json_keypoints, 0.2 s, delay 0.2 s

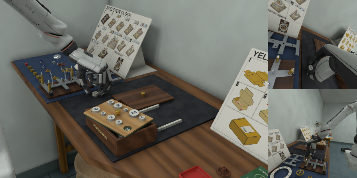R 546 213 31, 0 0 -100, 91 -42 0, 26, tips 21 42 176, 33 89 178, 9 90 178, -14 57 94, -30 55 84. Base. Camera 178 -754 555, 44 78 -45, 87 -49 1
{"arm": {"points": [545.6, 212.3, 151.1, 525.2, 222.1, 31.1, 566.5, 203.0, 31.2], "thumb": [21.0, 42.4, 176.4], "index": [33.5, 88.8, 178.2], "middle": [8.9, 89.6, 177.9], "ring": [-13.7, 56.6, 93.6], "little": [-30.5, 55.4, 84.2]}, "base": [0.0, 0.0, 0.000]}

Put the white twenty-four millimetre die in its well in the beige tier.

{"arm": {"points": [545.7, 212.1, 149.4, 528.1, 220.8, 29.3, 564.3, 204.1, 29.4], "thumb": [21.0, 45.4, 176.4], "index": [33.3, 84.2, 178.0], "middle": [8.9, 85.3, 177.7], "ring": [-13.7, 57.6, 93.6], "little": [-29.5, 55.4, 84.2]}, "base": [-0.2, -0.1, 0.000]}
